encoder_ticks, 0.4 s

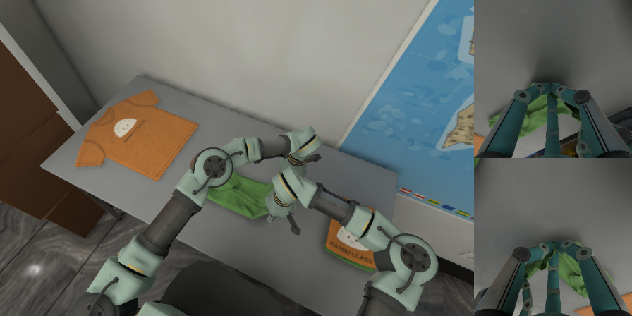R joints 100 17 -94 101 -117 104 124, 473 -24 104, 5 1 -100, -29 96 -1, 3, tips 0 -7 147, 8 6 148, -9 6 144. L joints 105 -4 -116 49 -89 99 -87, 598 -16 102, -5 0 -100, -23 -97 1, 3, tips 0 6 148, 7 -6 148, -10 -7 145. Torso joints 210. Base. Camera 155 -7 888, 49 21 -85, 43 -90 3
3182,2245,973,3196,719,3232,3457,3,0,-7,147,8,6,148,-9,6,144,3237,2005,725,2600,1032,3173,1055,3,0,6,148,7,-6,148,-10,-7,145,210,0,0,2048

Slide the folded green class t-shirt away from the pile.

3206,2214,984,3176,730,3251,3459,25,0,18,131,-23,-13,122,15,-8,126,3262,2038,728,2628,1037,3185,1042,28,0,-20,130,-23,14,121,16,9,125,210,0,0,2048
